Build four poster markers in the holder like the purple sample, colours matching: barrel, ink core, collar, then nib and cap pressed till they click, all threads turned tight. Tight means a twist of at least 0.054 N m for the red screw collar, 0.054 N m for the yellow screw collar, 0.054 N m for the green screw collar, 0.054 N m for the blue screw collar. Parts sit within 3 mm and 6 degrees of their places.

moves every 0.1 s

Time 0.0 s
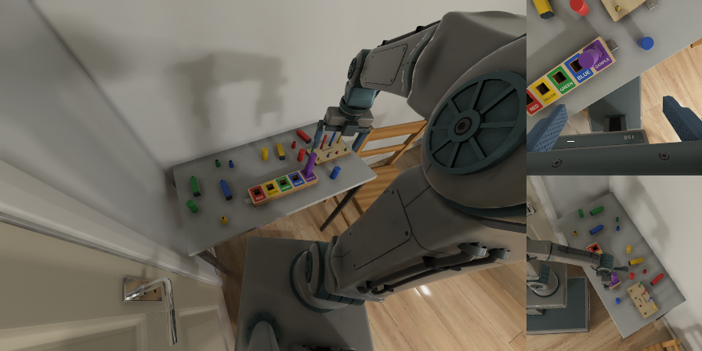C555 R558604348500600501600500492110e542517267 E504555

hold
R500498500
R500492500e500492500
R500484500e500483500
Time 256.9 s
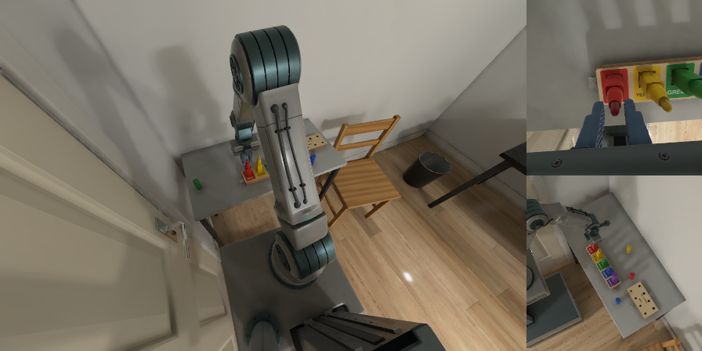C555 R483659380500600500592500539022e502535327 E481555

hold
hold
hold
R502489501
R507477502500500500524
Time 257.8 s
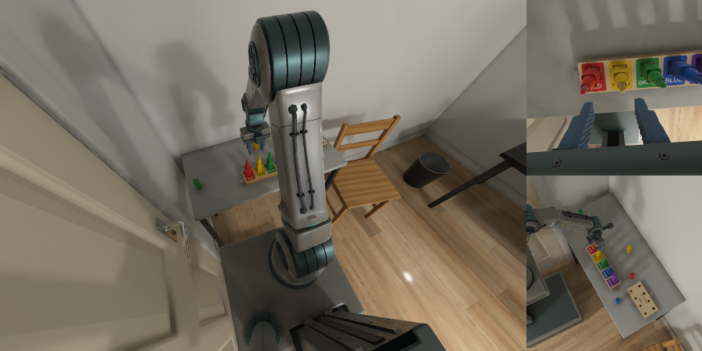C555 R497645384499600500592501539046e511529320 E481555

R566497519
R566502519
R566505519
R566505519
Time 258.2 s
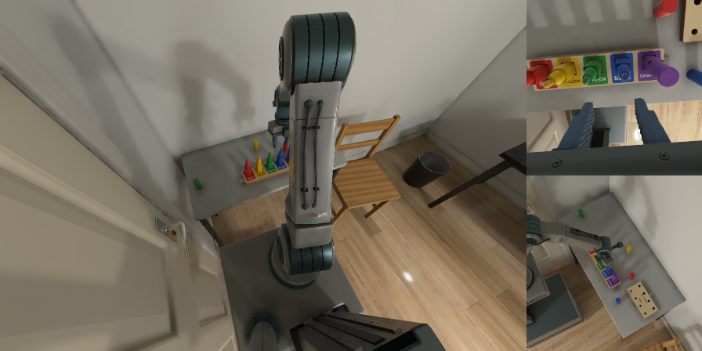C555 R524645391499600500592501539046e521530325 E481555

R566506519
R566509518
R564516518
R559525517
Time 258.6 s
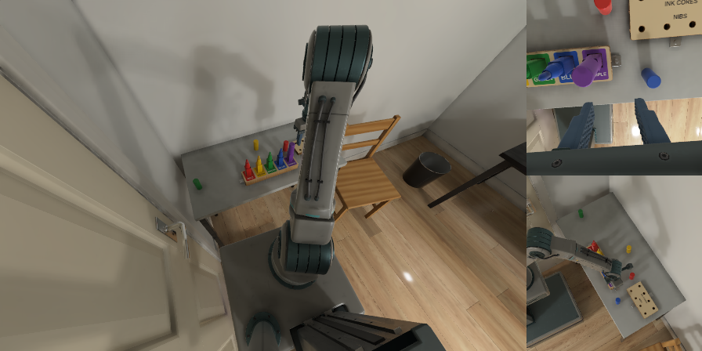C555 R551648399499600500592501539046e533536334 E481555

R546539513
R532548509
R516545504
R505533502
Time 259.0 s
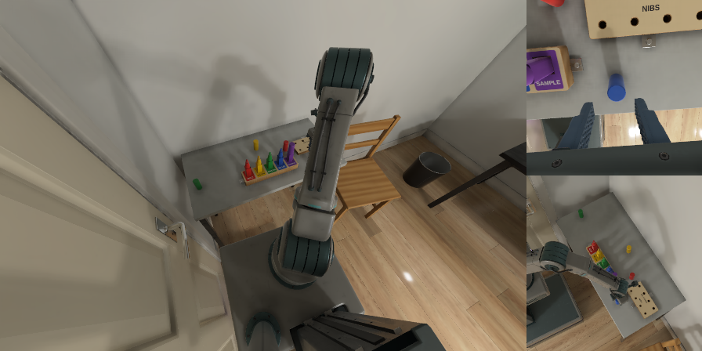C556 R566664403500600499592501539046e542548344 E481555

R500517500
R499506500
hold
hold
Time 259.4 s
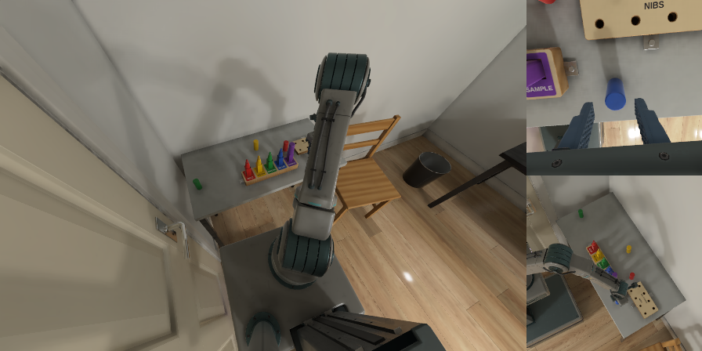C555 R566670403500600500592500539046e543550346 E481555

R501507499
R502516498
R502526498
R500529499
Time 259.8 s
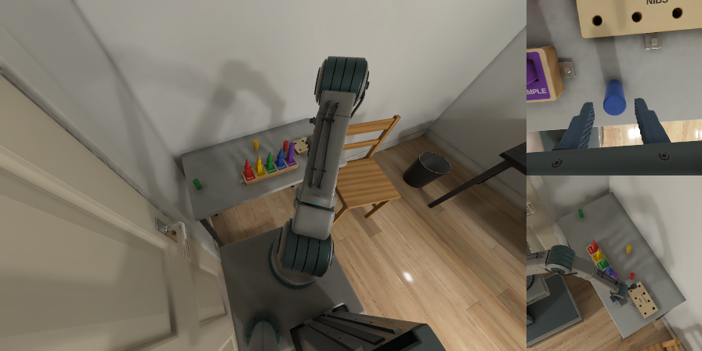C555 R567676403500600500592500539046e544553349 E481555

R500526499
R500518500
R500508500
hold
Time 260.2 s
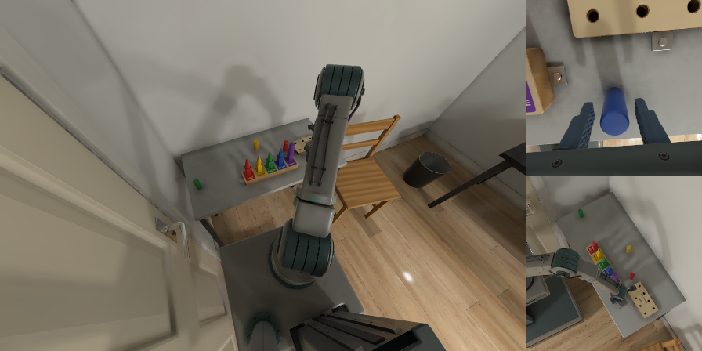C556 R567684403500600500592500539046e546558352 E481555

hold
R500500500500500500460
R500500500500500500460
R500500500500500500465
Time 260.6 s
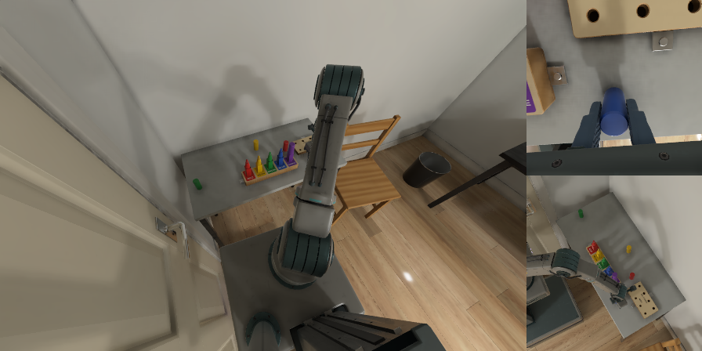C555 R567684403500600500592500539027e546558352 E481555

hold
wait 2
R500489500
R500476500e492485491
R500458500
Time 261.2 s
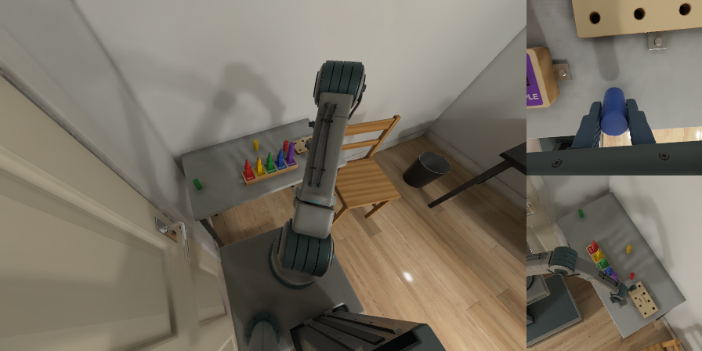C556 R567680403500600500592500539027e544555350 E481555

R500446501
R500437501500500499500
R497436500500500498500
R483441498501500497500
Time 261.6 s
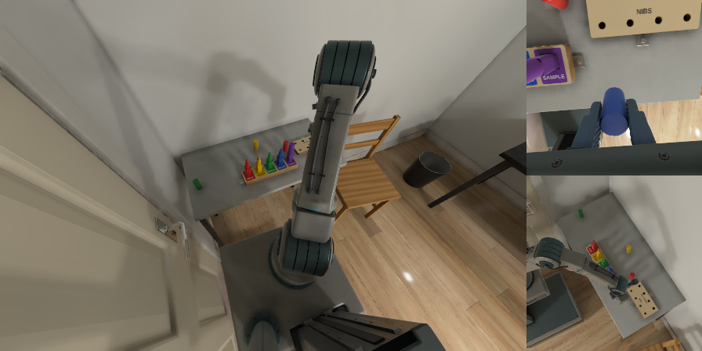C555 R565652403502600501592498539027e539543340 E481555

R468450496501500496500
R452467493502500495500
R442484491502500495500
R437497490502500495500
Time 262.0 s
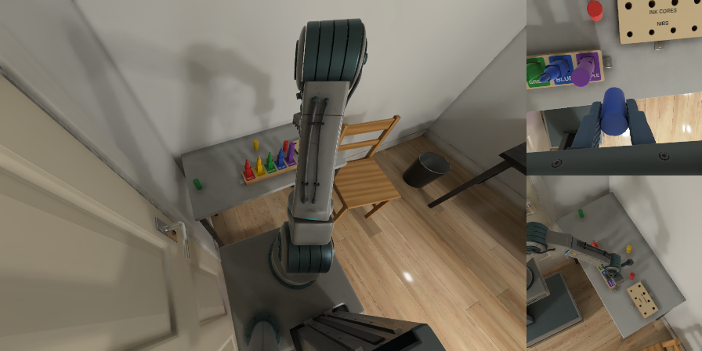C555 R545641400508600504592491539027e527533329 E481555

R437503490501500495500
R442512491501500496500
R451519493501500497500
R471525495
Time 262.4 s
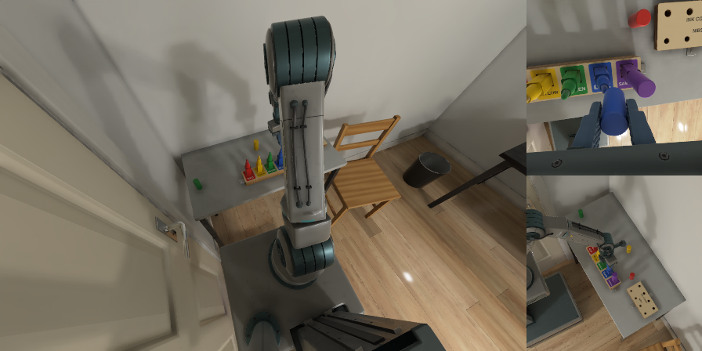C555 R525645396514599505591485538027e515532327 E481555

R489524498
R500516499
R501506500
hold
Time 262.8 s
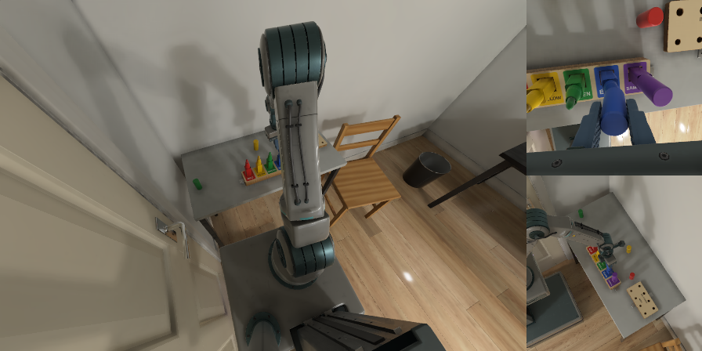C555 R522652396514599505591485538027e512534330 E481555

hold
R501505501
R501510501501500500500
R500511500
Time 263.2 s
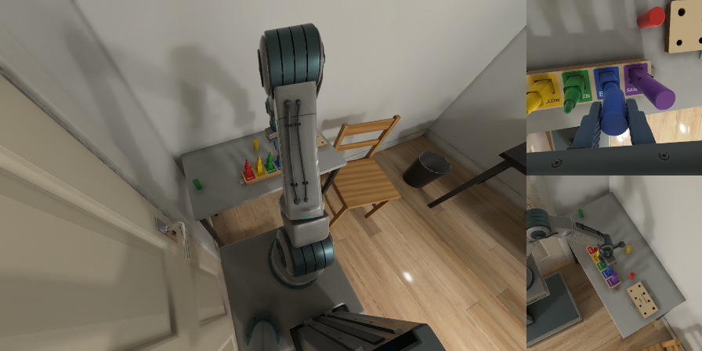C556 R522655396514599506591485538027e512535331 E481555

R499510500
R499509499
R499508499
R499505500
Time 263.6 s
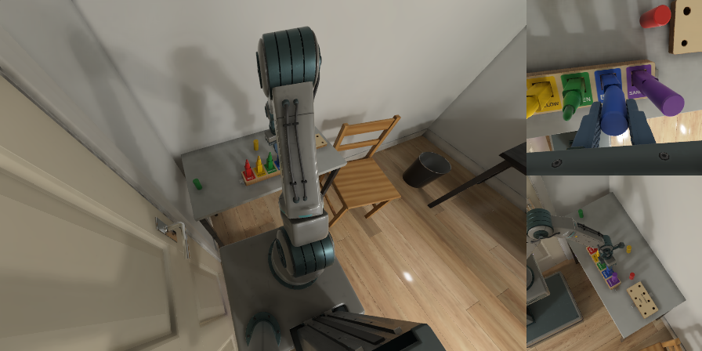C556 R522658396514599506591485538027e512537333 E481555

R500502500
R501500500
R503500501
R503500501
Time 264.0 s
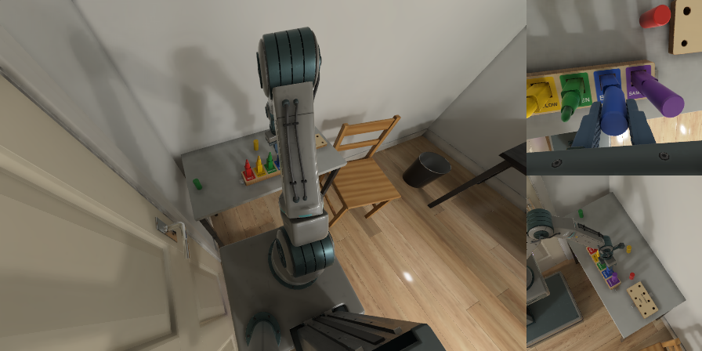C555 R522658396514599506591485538027e512537333 E481555

R503501501500500501500
R502501501498500504500
R502501501497500506500
R501502501497500509500
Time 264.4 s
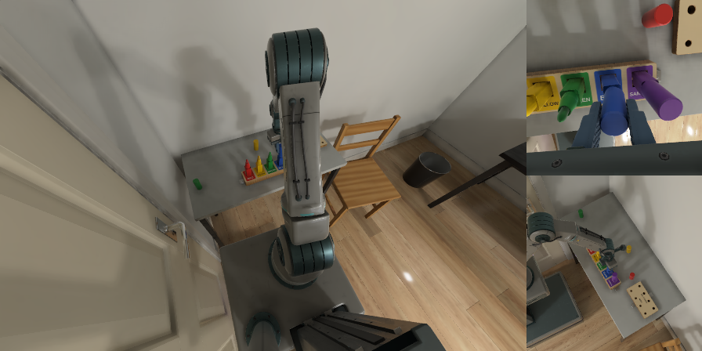C555 R523659397509599504592490538027e515537335 E481555

R500503500497500509500
R500502499497500506500
hold
hold
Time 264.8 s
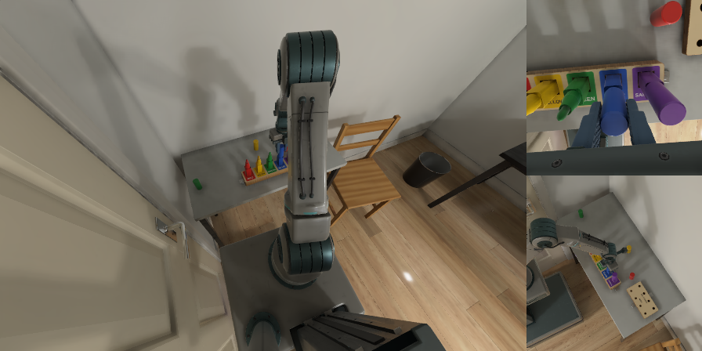C556 R523659397501600500592499539027e521538336 E481555

hold
R500505500500500501500
R500510500
R500511500
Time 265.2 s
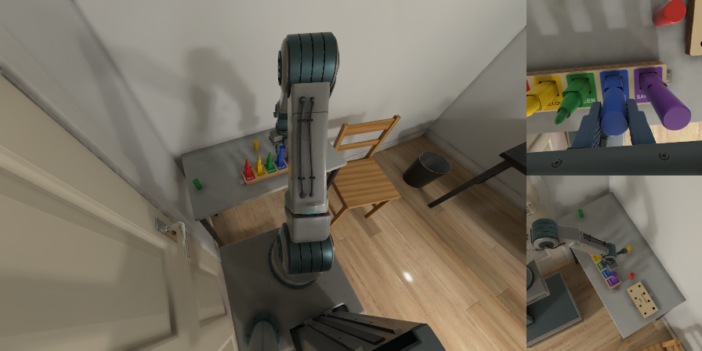C555 R523661397500600500592500539027e521539337 E481555

R500509500
R500510500
R500512500
hold
hold
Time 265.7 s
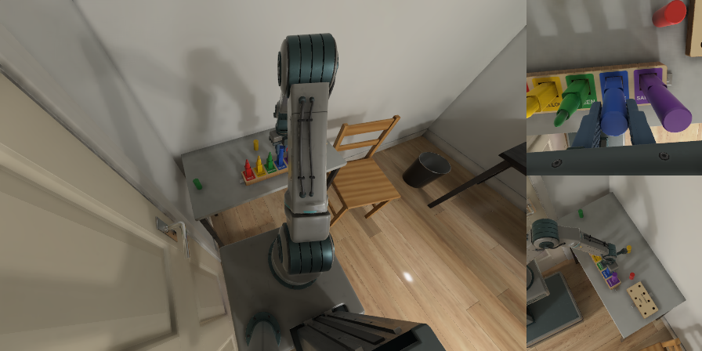C555 R523662397500600501592500539027e521540339 E481555

R500504500
R500497500
R500496500
hold
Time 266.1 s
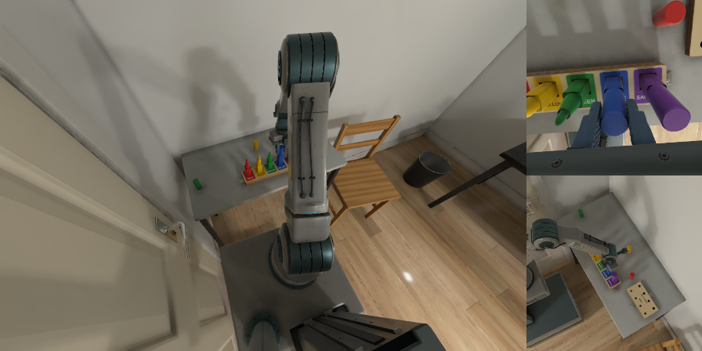C556 R523661397500600500592500539027e521539337 E481555

hold
hold
R500501500
R500503499500500500513
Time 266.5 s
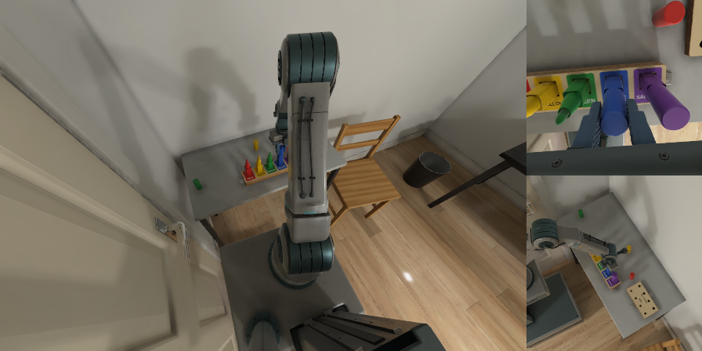C555 R523661397500600500592500539027e521539337 E481555

hold
hold
hold
hold
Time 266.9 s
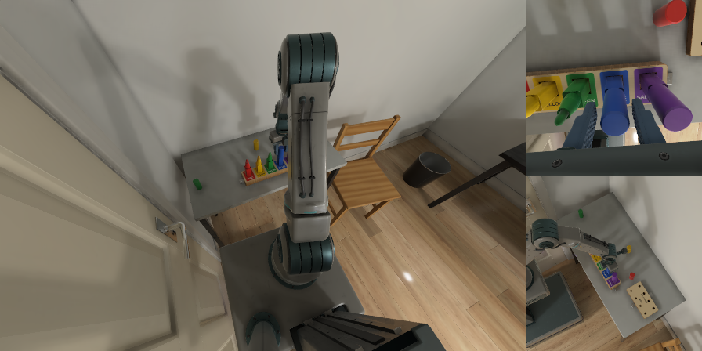C555 R523662397500600500592500539040e521539338 E481555

hold
R501490500
R500478500
R494462499
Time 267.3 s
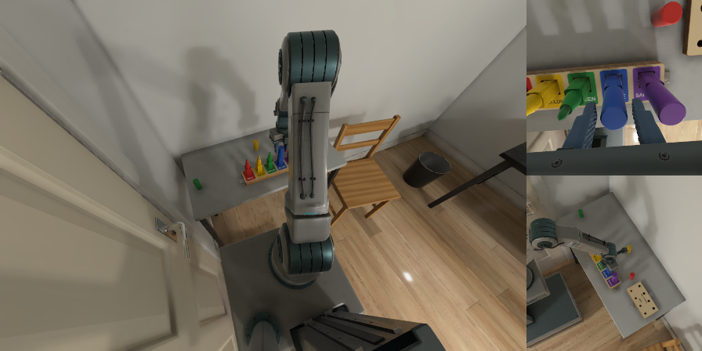C556 R523658396500600500592500539040e521537335 E481555

R485454496500500500506
R468462490
R452478484
R442496482
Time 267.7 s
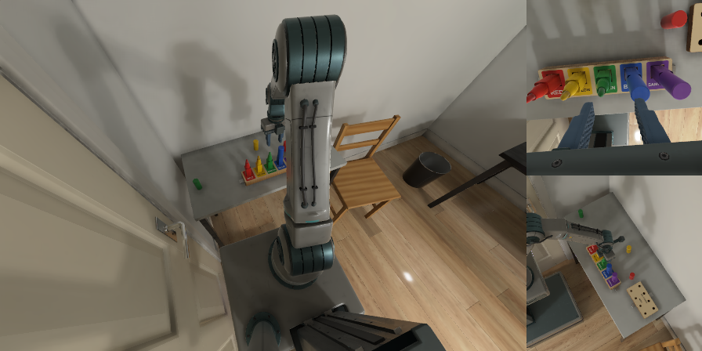C555 R511643393500600500592500539046e517531325 E481555

R440507482
R441514481
R442517481
R441517481
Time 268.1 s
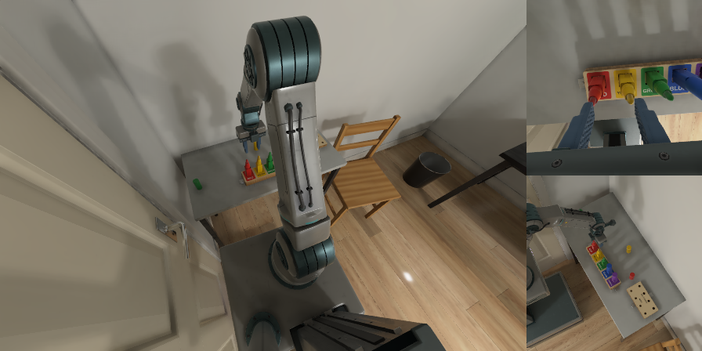C555 R490647386500600500592500539046e507531323 E481555

R441517481
R441517481
R442518481
R442518482
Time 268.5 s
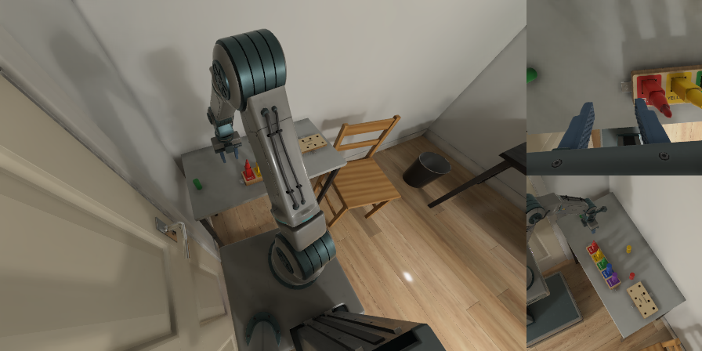C555 R462655378500600500592500539046e494536324 E481555

R442517482
R442517481500500500500
R443517481
R445518482
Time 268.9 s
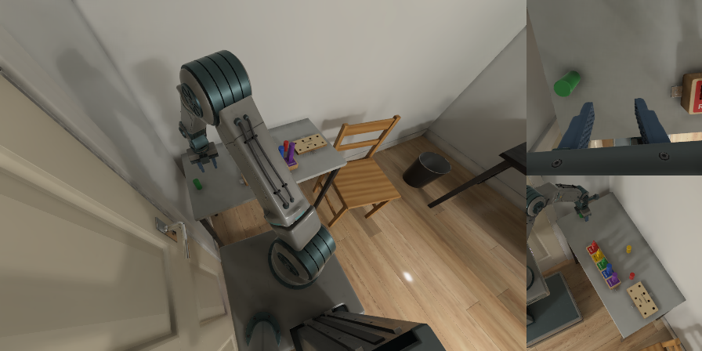C555 R438662370500600500592500539046e480543324 E481555

R449518484
R463519488
R479518493
R492511497
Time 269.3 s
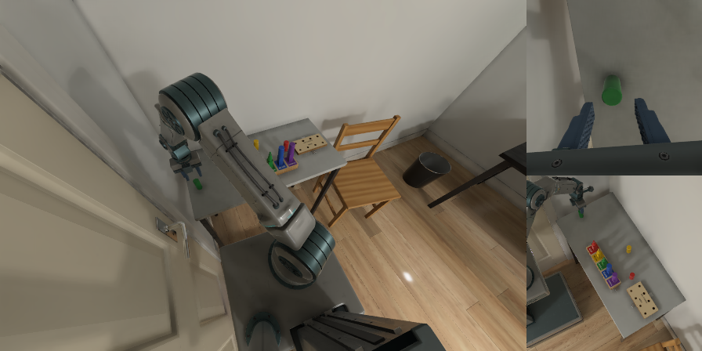C555 R422669365501600500592500539046e469551323 E481555

hold
hold
hold
hold
hold
